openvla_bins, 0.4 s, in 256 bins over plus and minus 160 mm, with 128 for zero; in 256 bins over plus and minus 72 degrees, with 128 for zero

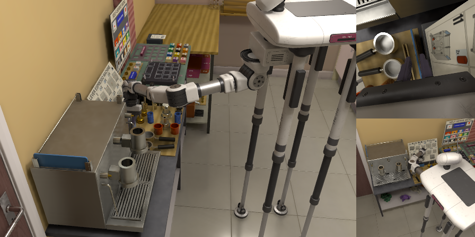R -254 46 1866, -3 97 25, -99 -6 9, 21. Base. Camera 1211, 0 -82 -57

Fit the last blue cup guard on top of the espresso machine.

127 141 133 128 128 127 48 128 128 128
